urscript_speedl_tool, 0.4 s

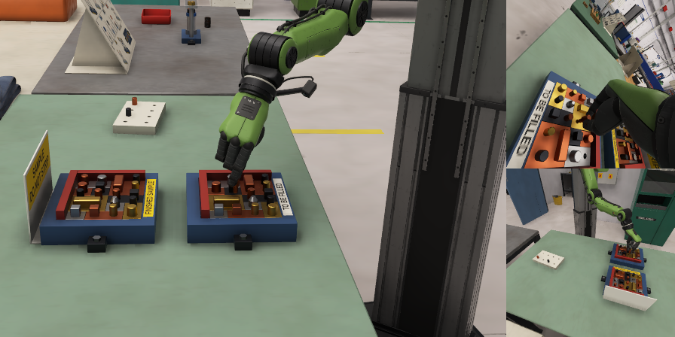R -13 482 1095, -24 97 6, -25 0 -97, 0, tips 16 36 124, 17 57 126, 6 45 63, -10 43 56. Base. Camera 558, 1 39 92, 100 -4 0

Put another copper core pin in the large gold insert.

speedl(in_tool([-0.002, 0.006, 0.011, 0.00, 0.00, 0.00]), a=5)
rq_move(255)
set_thumb([0.000, 0.000, 0.000])
set_index([0.000, 0.000, 0.000])
set_middle([0.000, 0.000, 0.000])
set_ring([0.000, 0.000, 0.000])
set_base([0.000, 0.000, 0.000])
